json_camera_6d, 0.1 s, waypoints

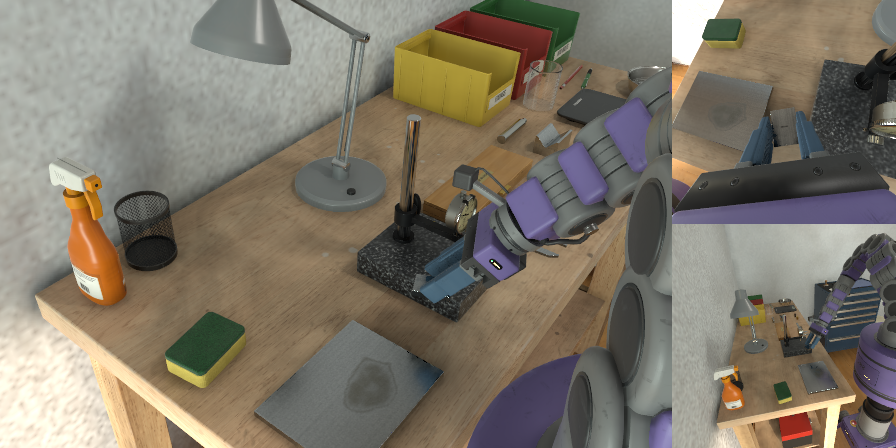R 133 74 858, -62 51 59, 25 -58 77, 34. Camera 665, 1 -80 -60
{"arm": {"position": [0.133, 0.074, 0.858], "rotation": [-0.742, -0.628, -0.233, 0.252, -0.584, 0.772], "gripper": 0.034}}

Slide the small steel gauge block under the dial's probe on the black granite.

{"arm": {"position": [0.187, 0.068, 0.864], "rotation": [-0.711, -0.685, -0.158, 0.370, -0.555, 0.745], "gripper": 0.000}}
